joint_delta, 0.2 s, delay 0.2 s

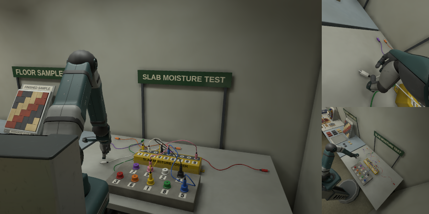R joints -7 40 116 -13 0, 592 80 44, 0 0 -100, 99 12 0, 16, tips 17 25 106, 17 69 108, 6 44 74. Torso joints 692. Base. Camera -420 -315 597, 96 9 -25, 9 -100 0

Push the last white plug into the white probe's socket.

R489548486470497500t500501500i500499500m500500500 B500500500
